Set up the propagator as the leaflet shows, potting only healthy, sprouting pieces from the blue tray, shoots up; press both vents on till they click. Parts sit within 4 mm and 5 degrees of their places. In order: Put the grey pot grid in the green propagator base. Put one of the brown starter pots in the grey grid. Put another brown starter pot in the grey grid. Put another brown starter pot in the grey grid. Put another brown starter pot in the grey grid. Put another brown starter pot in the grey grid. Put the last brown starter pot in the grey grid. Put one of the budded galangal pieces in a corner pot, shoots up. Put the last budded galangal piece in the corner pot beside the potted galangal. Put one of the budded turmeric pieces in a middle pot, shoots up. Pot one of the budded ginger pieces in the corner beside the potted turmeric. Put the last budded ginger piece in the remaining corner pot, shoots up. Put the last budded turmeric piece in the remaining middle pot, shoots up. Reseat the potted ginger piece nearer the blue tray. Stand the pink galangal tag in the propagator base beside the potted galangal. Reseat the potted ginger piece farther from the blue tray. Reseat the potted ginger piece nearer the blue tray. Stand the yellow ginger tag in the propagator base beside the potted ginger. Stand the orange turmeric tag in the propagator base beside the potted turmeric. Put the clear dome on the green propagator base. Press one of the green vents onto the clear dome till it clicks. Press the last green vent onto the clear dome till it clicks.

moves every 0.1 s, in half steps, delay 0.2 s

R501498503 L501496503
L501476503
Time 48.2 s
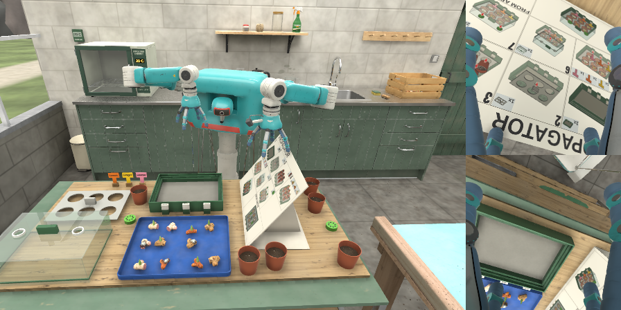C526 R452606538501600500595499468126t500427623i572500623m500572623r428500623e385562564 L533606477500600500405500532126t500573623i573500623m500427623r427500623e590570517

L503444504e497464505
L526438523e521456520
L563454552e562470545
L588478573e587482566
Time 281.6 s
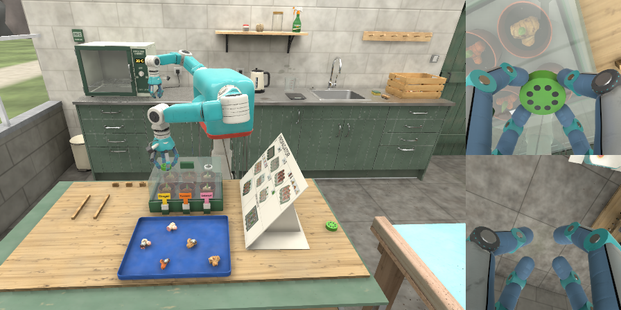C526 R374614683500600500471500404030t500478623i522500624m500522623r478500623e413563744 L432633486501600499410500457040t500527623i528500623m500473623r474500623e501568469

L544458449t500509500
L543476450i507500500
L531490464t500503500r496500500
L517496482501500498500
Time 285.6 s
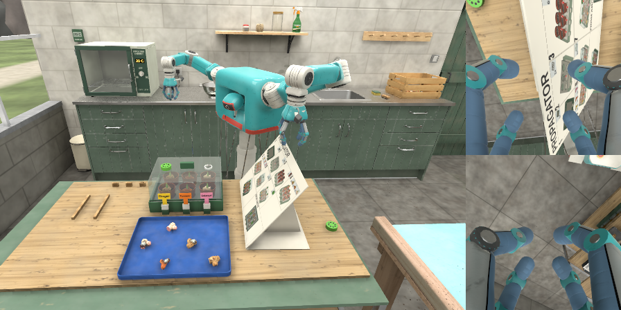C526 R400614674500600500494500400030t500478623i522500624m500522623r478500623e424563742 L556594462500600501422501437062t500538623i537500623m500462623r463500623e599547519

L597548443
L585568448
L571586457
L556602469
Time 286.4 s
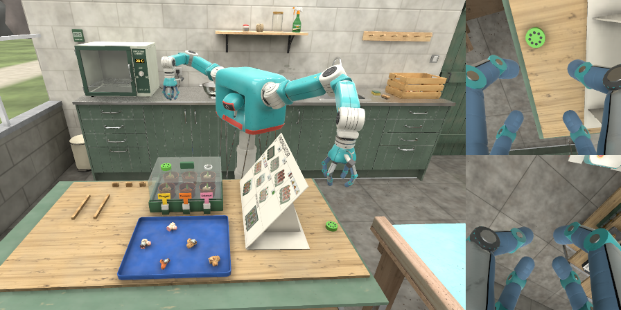C526 R400614674500600500493500400030t500478623i522500624m500522623r478500623e424563742 L589626442500600501422501437062t500538623i537500623m500462623r463500623e594555510

L508604498
L504580500
L502554501
L502526501
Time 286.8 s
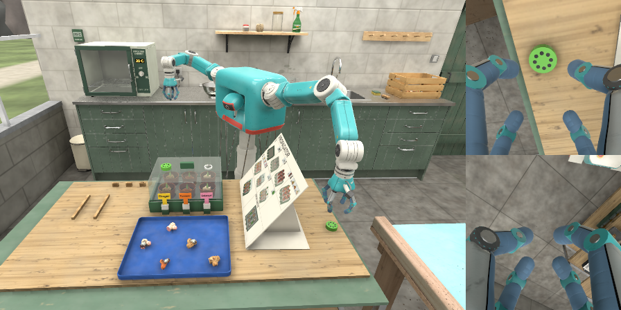C526 R400614674500600500493500400030t500478623i522500624m500522623r478500623e424563742 L591651441500600501422501437062t500538623i537500623m500462623r463500623e589564503

hold
hold
hold
L499524502499500502500t500496500i496500500m500505500r504500500
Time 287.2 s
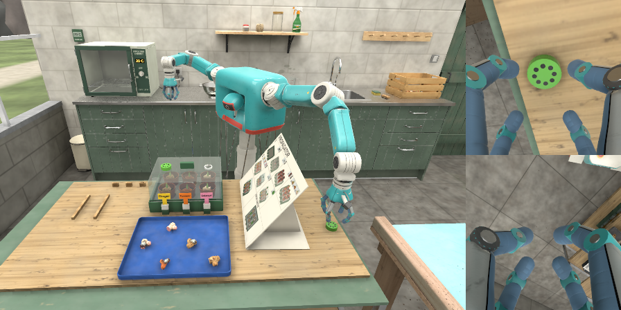C526 R400614674500600500493500400030t500478623i522500624m500522623r478500623e424563742 L592656440500600500422500437062t500538623i537500623m500462623r463500623e588566502

L498550504t500495500r505500500
L500554504i496500500m500505499
L503542504t500495500i496500500m500506499r505500500
L501522503t500495500i496500500m500505500r505500500
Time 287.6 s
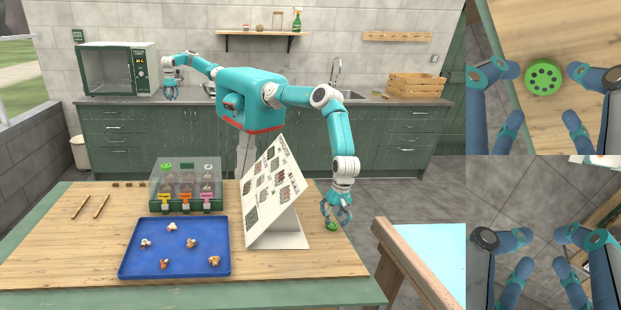C526 R400614674500600500494500400030t500478623i522500624m500522623r478500623e424563742 L591664441499600500422500437055t500534623i535500623m500465623r466500623e586570500

Li496500500m500504500
Lt500495500i496500500m500504500r504500500
Lt500495500i496500500m500505500r504500500
Li496500500r504500500
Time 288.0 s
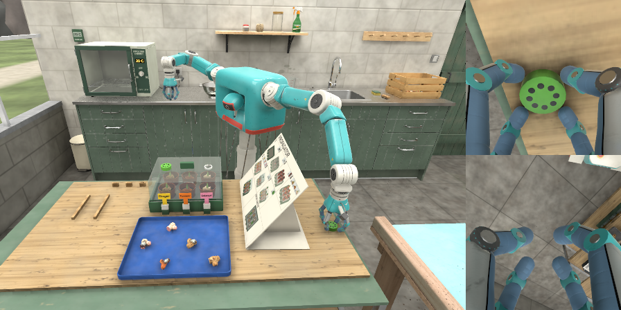C526 R400614674500600500494500400030t500478623i522500624m500522623r478500623e424563742 L591668441500600500422500437045t500529623i530500623m500471623r471500623e586572499

Lt500495500i496500500m500504500r504500500
Lt500501500i496500500m500499500r504500500
Lt500499500i499500500m500501500r501500500
Lt500492497i490500497m500512496r510500497
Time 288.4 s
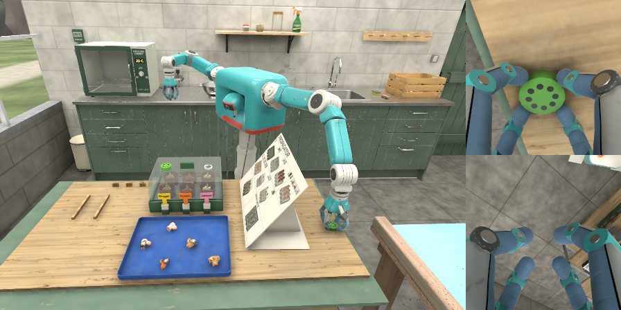C526 R400614674500600500493500400030t500478623i522500624m500522623r478500623e424563742 L591668441500600500422500437039t500525624i527500623m500473623r474500623e586572499

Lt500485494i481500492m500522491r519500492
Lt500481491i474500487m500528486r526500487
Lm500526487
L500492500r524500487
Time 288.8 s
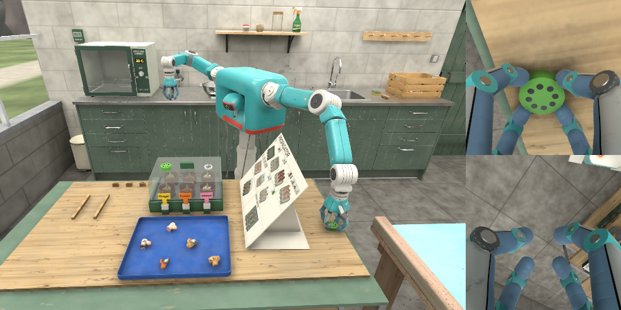C526 R400614674500600500493500400030t500478623i522500624m500522623r478500623e424563742 L591668441500600500422500437036t500524623i526500623m500474623r476500623e586572499

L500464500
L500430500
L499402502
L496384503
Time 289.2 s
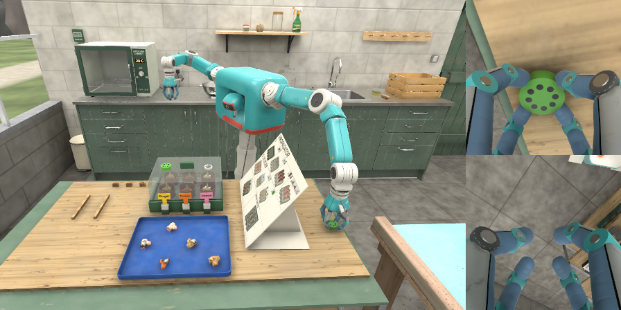C526 R400614674500600500494500400030t500478623i522500624m500522623r478500623e424563742 L591663441500600500422500437035t500524623i525500622m500475623r477500622e588567502

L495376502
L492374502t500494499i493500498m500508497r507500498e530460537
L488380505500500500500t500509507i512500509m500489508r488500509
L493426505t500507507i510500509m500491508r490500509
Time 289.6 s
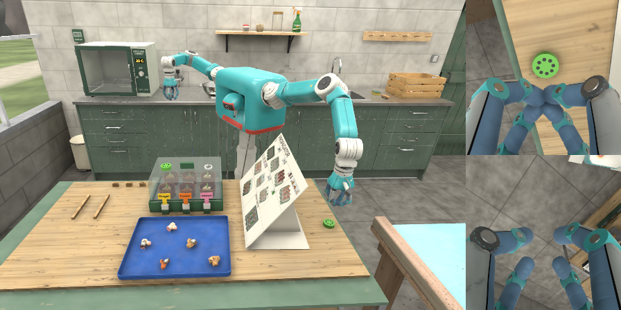C526 R400614674500600500493500400030t500478623i522500624m500522623r478500623e424563742 L590638441500600500422500437002t500509616i507500614m500493615r494500614e594556509

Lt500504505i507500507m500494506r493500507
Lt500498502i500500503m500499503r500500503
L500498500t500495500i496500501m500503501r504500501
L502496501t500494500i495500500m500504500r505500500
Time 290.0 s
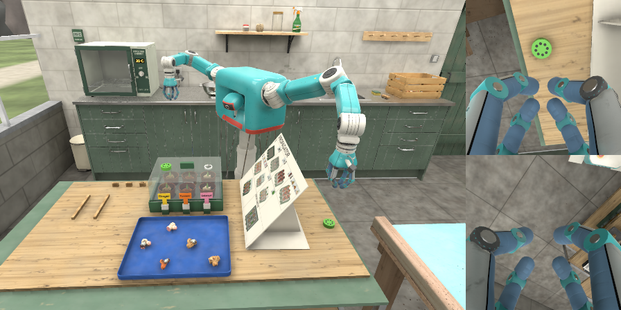C526 R400614674500600500494500400030t500478623i522500624m500522623r478500623e424563742 L589625442500600499422499437016t500514623i516500623m500485623r485500623e596554512

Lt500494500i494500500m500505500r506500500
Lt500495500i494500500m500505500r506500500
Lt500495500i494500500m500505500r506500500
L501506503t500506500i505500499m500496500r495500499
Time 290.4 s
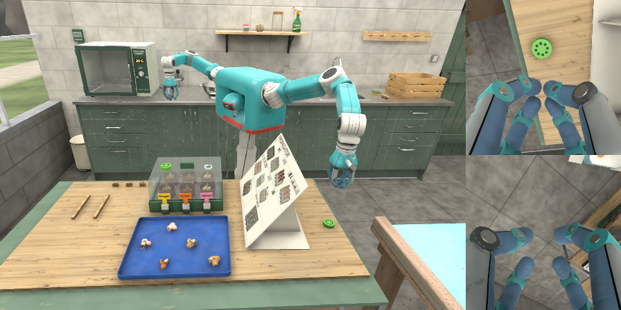C526 R400614674500600500494500400030t500478623i522500624m500522623r478500623e424563742 L589625442500600500422499437005t500508624i510500624m500489623r490500624e596554512

L503530506t500516500i514500499m500486500r486500499
L506556510t500521500i522500499m500478500r478500499
L506582510t500525499i525500500m500475500r474500500
L505594507t500518499i519500500
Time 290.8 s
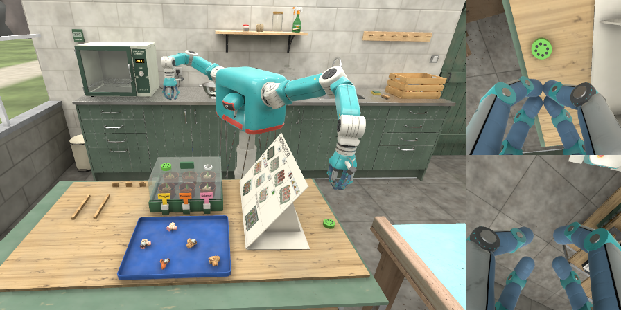C526 R400614674500600500493500400030t500478623i522500624m500522623r478500623e424563742 L589630443500600500422500437018t500516624i515500623m500484623r485500623e596555511

L502592505
L501580503
L501560503
L502536501
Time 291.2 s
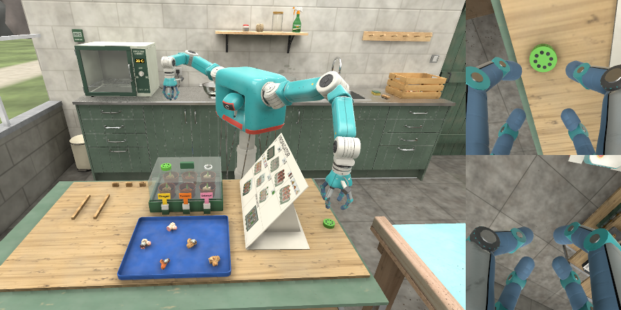C526 R400614674500600500493500400030t500478623i522500624m500522623r478500623e424563742 L590650444500600500422500437060t500537623i537500623m500464623r463500623e592560506

L502516501
hold
hold
L499522502501500498500t500498500i498500500m500502500r502500500
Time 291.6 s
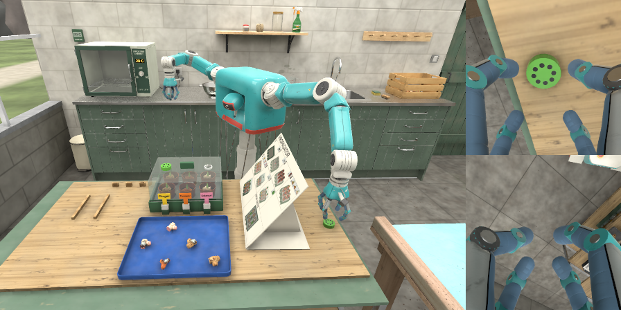C526 R400614674500600500493500400030t500478623i522500624m500522623r478500623e424563742 L590657444500600500422500437062t500538623i538500623m500462623r462500623e590563504

L499548502t500495500i495500500m500505500r505500500
L499552502
L502538501t500495500i495500500m500505500r506500500
L501520503t500495500i495500500m500505500r506500500
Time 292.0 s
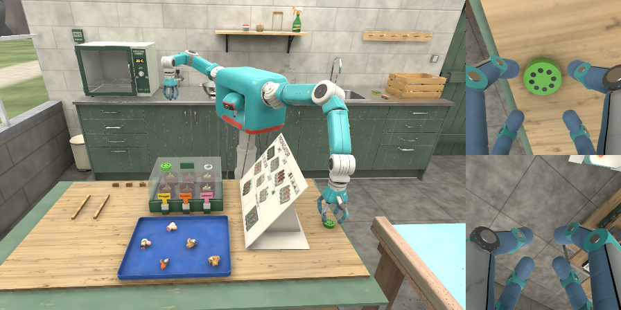C526 R400614674500600500493500400030t500478623i522500624m500522623r478500623e424563742 L590664445500600500422501437057t500535623i535500623m500465623r465500623e587567501

Lt500495500i495500500m500505500r506500500
Lt500495500i495500500m500505500r506500500
Lt500495500i495500500m500506500r506500500
Lt500495500i495500500m500506500r506500500
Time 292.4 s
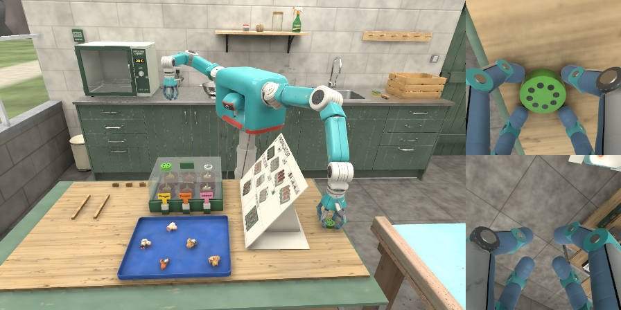C526 R400614674500600500493500400030t500478623i522500624m500522623r478500623e424563742 L590668445500600500422500437045t500529623i530500623m500470623r471500623e587569501

Lt500495500i495500500m500506500r506500500
Lt500496499i494500498m500506498r506500498
Lt500490495i484500493m500516493r516500493
Lt500483492i475500488m500525487r525500487
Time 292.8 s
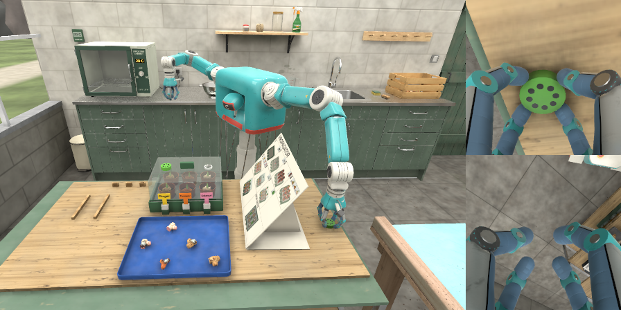C526 R400614674500600500493500400030t500478623i522500624m500522623r478500623e424563742 L590668445500600500422500437038t500526624i527500624m500474624r475500624e587569501

Lt500482491i474500487m500526486r526500486
hold
Lm500525487
L500492500
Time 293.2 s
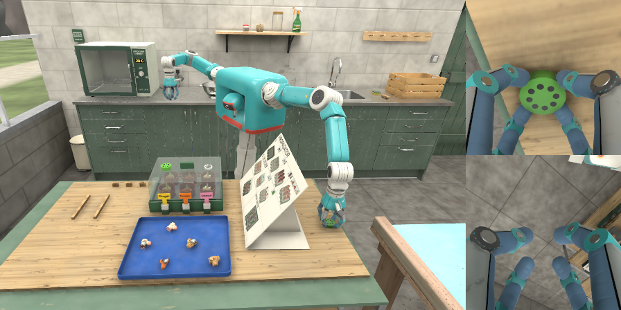C526 R400614674500600500493500400030t500478623i522500624m500522623r478500623e424563742 L590668445500600500422500437035t500524623i525500623m500476623r476500623e587569501

L500466500
L500432500
L499402502
L499384502
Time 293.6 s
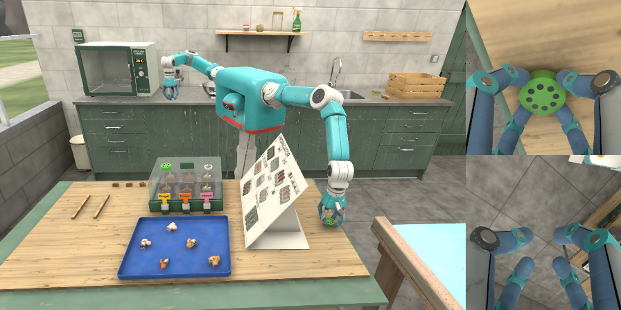C526 R400614674500600500493500400030t500478623i522500624m500522623r478500623e424563742 L590663445501600500422500437035t500524623i525500623m500475623r476500623e589565503

L495378502
L492378502
L489378503e527474535
L485378506
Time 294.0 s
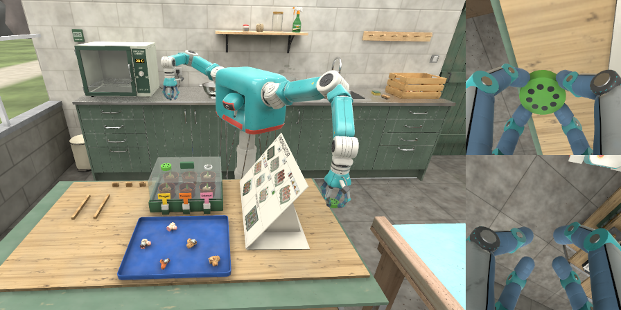C526 R400614674500600500493500400030t500478623i522500624m500522623r478500623e424563742 L589638445501600500422500437035t500524623i525500623m500475623r476500623e596554512

L477380508
L466384513
L443398521502502501500
L423414529
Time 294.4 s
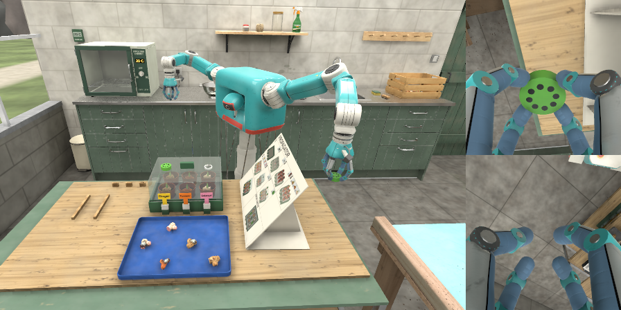C526 R400614674500600500493500400030t500478623i522500624m500522623r478500623e424563742 L585612447501600500422500437035t500524623i525500623m500475623r476500623e599550517

L407438536
L397456539
L391474541
L386486543
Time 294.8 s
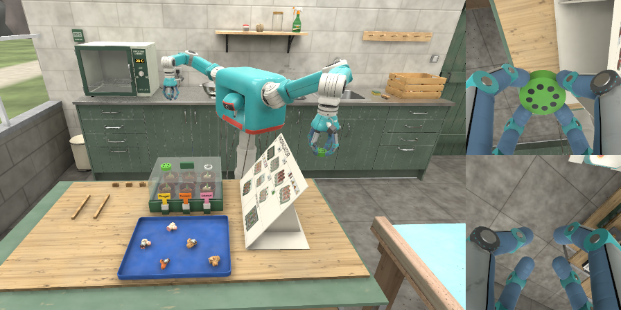C526 R400614674500600500493500400030t500478623i522500624m500522623r478500623e424563742 L567595454500600500422500438035t500524623i525500623m500475623r476500623e598548517

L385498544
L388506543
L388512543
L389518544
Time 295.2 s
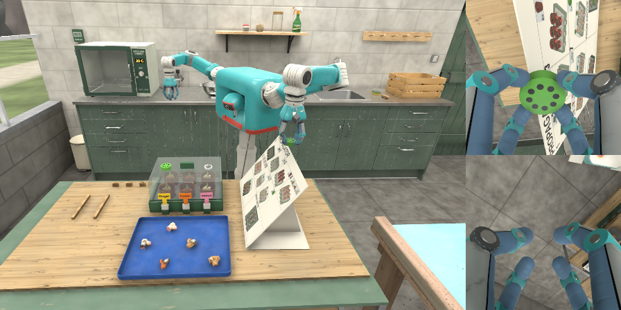C526 R400614674500600500493500400030t500478623i522500624m500522623r478500623e424563742 L542593463501600500422501438035t500524623i525500623m500475623r476500623e592551510

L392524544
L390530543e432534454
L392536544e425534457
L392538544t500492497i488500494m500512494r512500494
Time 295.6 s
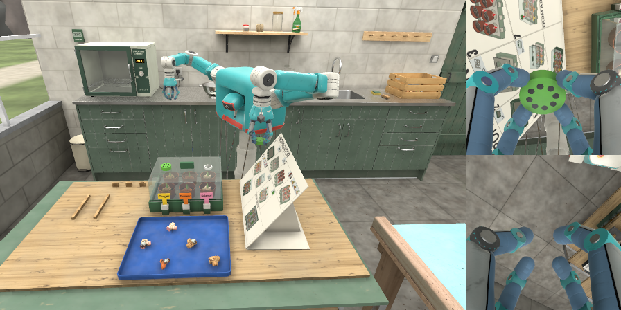C526 R400614674500600500493500400030t500478623i522500624m500522623r478500623e424563742 L517598473501600501422501438027t500521621i521500621m500480621r481500621e579559500

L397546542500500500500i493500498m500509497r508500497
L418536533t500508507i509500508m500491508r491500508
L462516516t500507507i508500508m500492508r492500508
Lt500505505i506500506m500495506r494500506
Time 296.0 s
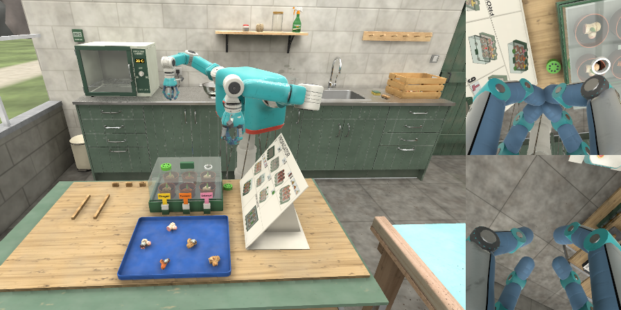C526 R400614674500600500493500400030t500478623i522500624m500522623r478500623e424563742 L494608481501600501422501438003t500509617i506500616m500493616r494500616e562567493

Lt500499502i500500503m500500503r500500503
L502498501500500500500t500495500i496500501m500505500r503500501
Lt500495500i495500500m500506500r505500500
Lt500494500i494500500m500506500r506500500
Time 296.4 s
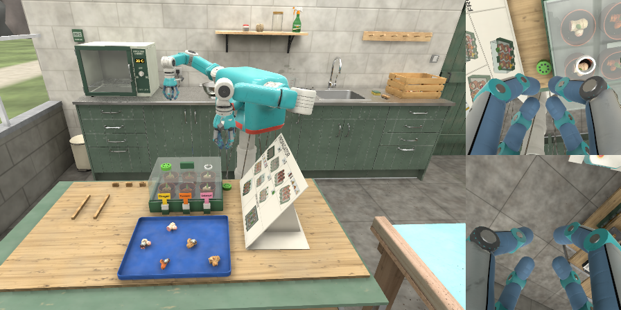C526 R400614674500600500493500400030t500478623i522500624m500522623r478500623e424563742 L491609482500600500422501438014t500514623i513500623m500487624r488500623e561568492

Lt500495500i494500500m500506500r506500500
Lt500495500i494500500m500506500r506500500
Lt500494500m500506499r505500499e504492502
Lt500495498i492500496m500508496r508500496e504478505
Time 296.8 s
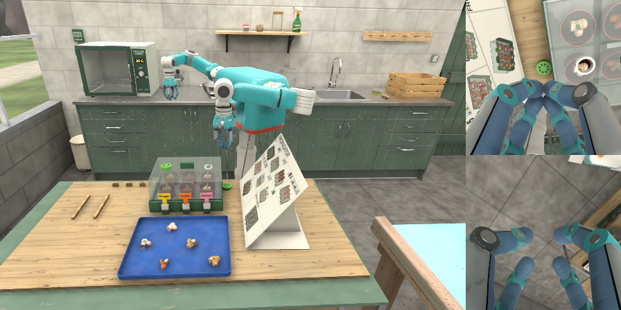C526 R400614674500600500493500400030t500478623i522500624m500522623r478500623e424563742 L491609482501600500422501438004t500509624i508500624m500492625r492500624e561568492

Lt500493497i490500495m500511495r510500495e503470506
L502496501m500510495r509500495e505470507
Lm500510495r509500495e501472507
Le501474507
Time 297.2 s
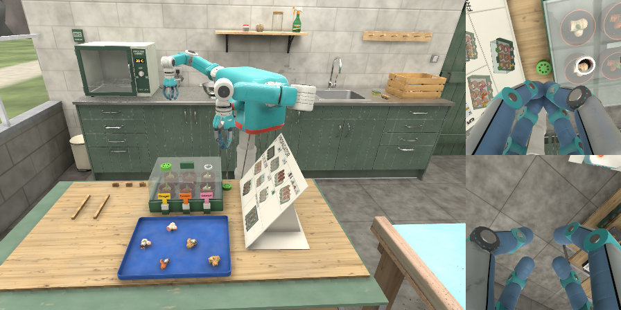C526 R400614674500600500493500400030t500478623i522500624m500522623r478500623e424563742 L491609482501600501422501438001t500507624i507500625m500493625r493500625e561562494

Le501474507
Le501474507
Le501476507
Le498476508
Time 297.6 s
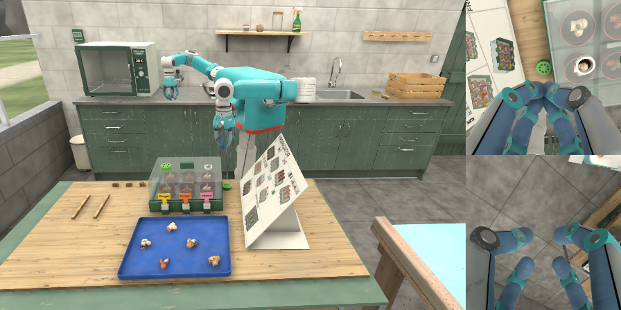C526 R400614674500600500493500400030t500478623i522500624m500522623r478500623e424563742 L491609482501600501422501438001t500507625i507500625m500493625r494500625e561556495

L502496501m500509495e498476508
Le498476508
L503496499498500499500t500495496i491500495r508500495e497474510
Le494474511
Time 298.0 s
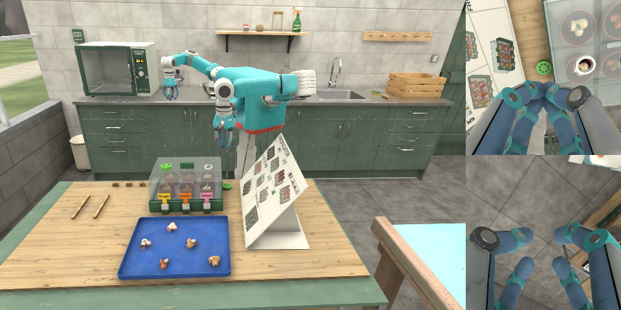C526 R400614674500600500493500400030t500478623i522500624m500522623r478500623e424562742 L491609483501600501422501438001t500507625i507500625m500493625r494500625e561551497

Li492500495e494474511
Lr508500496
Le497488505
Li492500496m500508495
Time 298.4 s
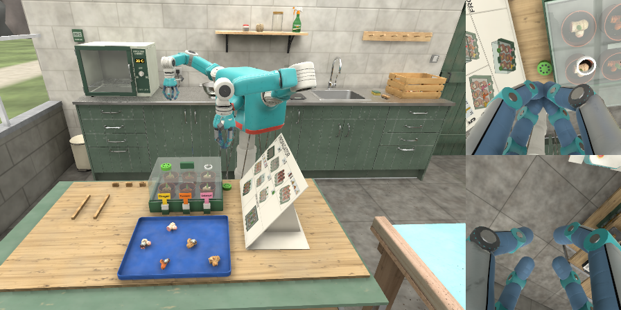C526 R400614674500600500493500400030t500478623i522500624m500522623r478500623e424563742 L491609482501600500422501438001t500507623i507500624m500493625r493500624e560546499

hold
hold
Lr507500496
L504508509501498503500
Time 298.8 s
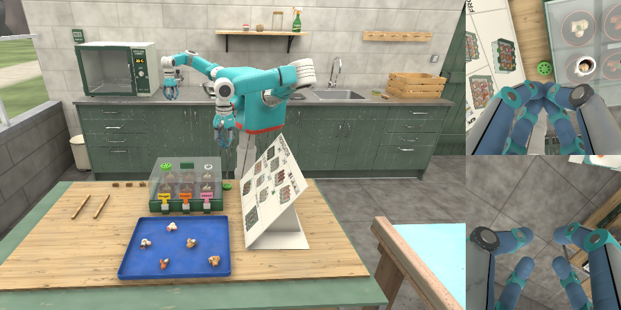C526 R400614674500600500493500400030t500478623i522500624m500522623r478500623e424563742 L491609482501600500422501438001t500507623i507500624m500493624r493500624e560545499

L512530527500496509500i493500496
L521554545499492515500m500508496
L527572560499490518500t500495497
L529584568500490521500
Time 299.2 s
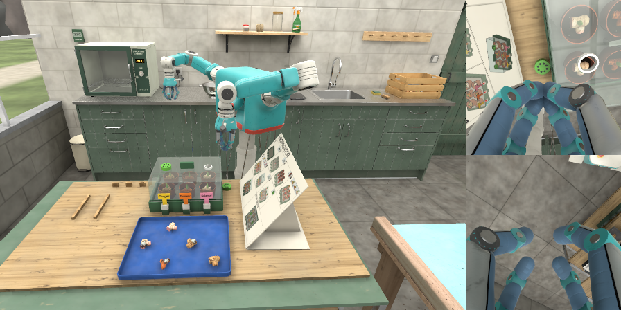C526 R400614674500600500493500400030t500478623i522500624m500522623r478500623e424563742 L493616488495600500424496435001t500507623i507500624m500493624r493500624e566548499

L528590570501488523500
L521594557501488523500t500496498
L509604537503488524500m500507496
L498608520503490520500e480530482
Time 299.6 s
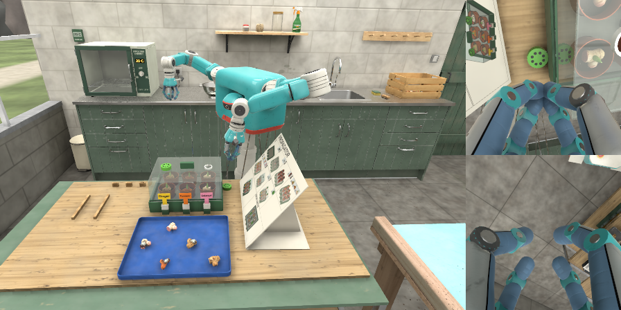C526 R400614674500600500493500400030t500478623i522500624m500522623r478500623e424563742 L498636502479598498432484429001t500507623i507500624m500493624r493500624e575555500

L491602509501496510500
L490588501r506500496
L493562501
L497536501
